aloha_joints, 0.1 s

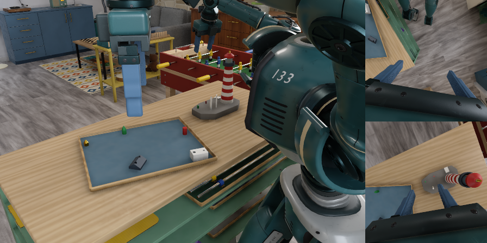R joints 89 121 -68 95 82 -98 -147, 175 -695 306, 12 -26 -96, -88 -48 2, 57. L joints 148 35 -115 96 -44 98 -126, 383 162 452, 0 0 -100, 0 100 0, 110. Torso joints 430. Base. Camera 342 604 622, -5 -89 -45, -100 6 -1
[2.578, 0.615, -2.004, 1.680, -0.772, 1.712, -2.201, 1.00, 1.556, 2.115, -1.181, 1.666, 1.432, -1.714, -2.560, 0.52, 0.430, 0.000, 0.000, 0.000]

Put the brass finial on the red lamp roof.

[2.578, 0.614, -2.003, 1.680, -0.771, 1.712, -2.200, 1.00, 1.556, 2.115, -1.182, 1.665, 1.432, -1.713, -2.562, 0.52, 0.430, 0.002, 0.001, 0.004]
